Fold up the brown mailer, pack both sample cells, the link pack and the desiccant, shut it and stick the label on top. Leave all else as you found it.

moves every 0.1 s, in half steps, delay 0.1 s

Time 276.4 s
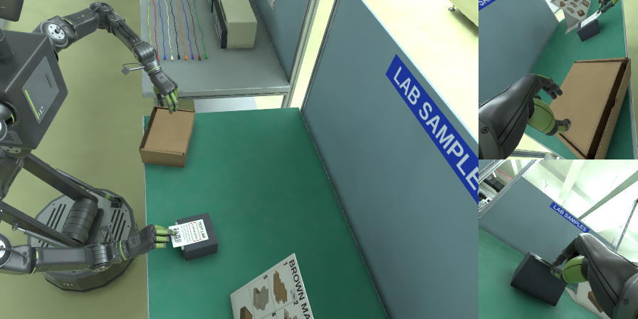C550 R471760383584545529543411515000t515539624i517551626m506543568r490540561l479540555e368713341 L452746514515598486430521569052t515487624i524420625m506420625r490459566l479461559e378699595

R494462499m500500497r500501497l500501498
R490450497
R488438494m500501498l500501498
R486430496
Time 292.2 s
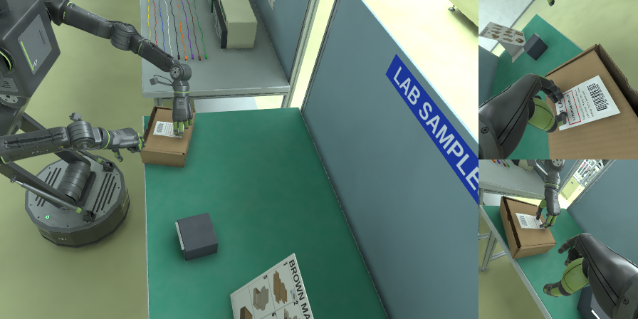C550 R431734445513598512575483563049t515503625i515590626m506544575r490540566l478540559e340684393 L464759496500600498491502600027t516472623i523429625m506431624r490459564l479461559e406704567

hold
hold
L493498513
L487476513
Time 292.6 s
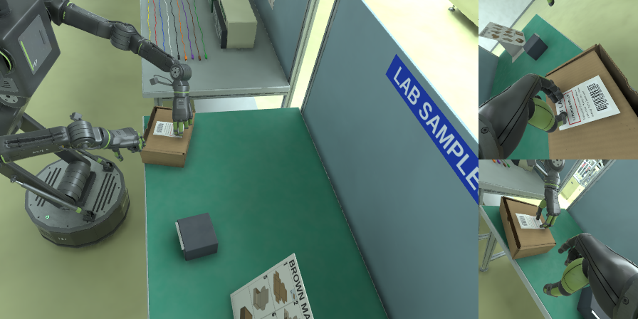C550 R431734445513598512575483563049t515503625i515590626m506544575r490540566l478540559e340684393 L464759496500600498491502600028t515473623i523429625m506430624r490459564l479461559e406704567

L466472509t500503501m500498501r500500502l500500501
L447482507t500502501
L451504506m500499500
L473516504
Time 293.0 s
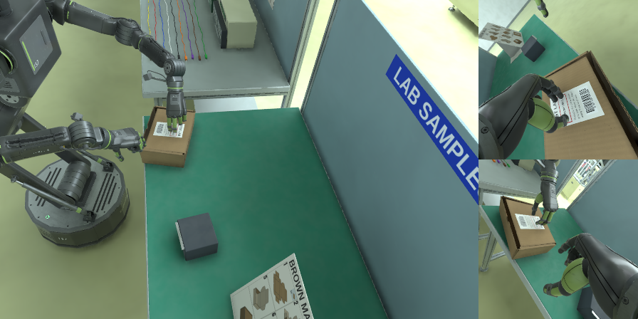C550 R432734445513598512575483563049t515503625i515590626m506544575r490540566l478540559e340684393 L457755498500600500491500600034t515478624i523429626m506428626r490459566l479461560e406705577

L488528502
L496530501
L497520502i500499500
L497516505
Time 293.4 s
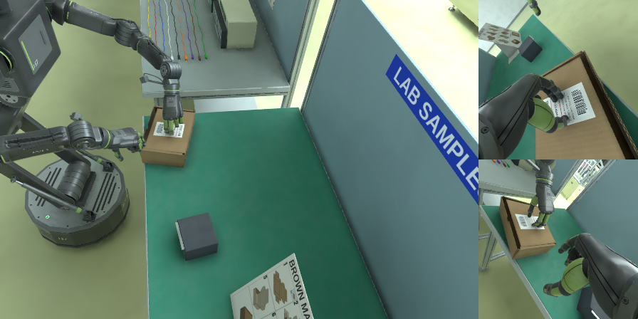C550 R431734445513598512575482563049t515503625i515590626m506544575r490540566l478540559e340684393 L455759498501600499491501600035t515479625i523430625m506429625r490459566l479461560e406707579

L494494505501500502500i501498500m501499501
L484472505t501499500
L464468506e503486536
L447484507
